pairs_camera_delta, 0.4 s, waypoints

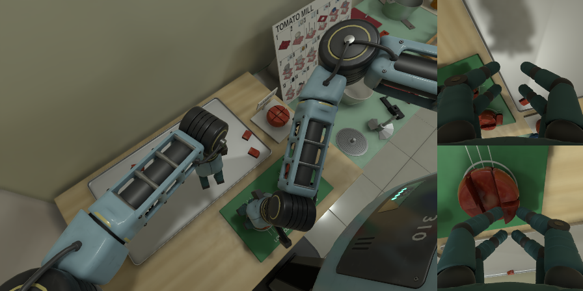R 93 183 620, -20 27 94, -85 44 -30, 15, tips 19 -16 131, 19 15 131, -19 9 130, -19 -12 130. L -30 68 587, -2 43 90, -33 -86 40, 26, tips 18 21 131, 19 -21 131, -19 -20 131, -19 21 131. Base. Camera 1554, 2 -43 -90

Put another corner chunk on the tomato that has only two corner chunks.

R: position x=+0 y=+3 z=+5 rotation rx=-0.1 ry=+0.0 rz=-0.1 grip=-15 thumb thumb_x=+0 thumb_y=+3 thumb_z=-1 index index_x=+0 index_y=-5 index_z=-2 middle middle_x=+0 middle_y=+0 middle_z=+0 ring ring_x=+0 ring_y=+0 ring_z=+0 | L: position x=+0 y=+0 z=+0 grip=+1 thumb thumb_x=+0 thumb_y=+0 thumb_z=+0 index index_x=+0 index_y=+0 index_z=+0 middle middle_x=+0 middle_y=+0 middle_z=+0 ring ring_x=+0 ring_y=+0 ring_z=+0 | base forward=+0 left=+0 turn_left=+0.0
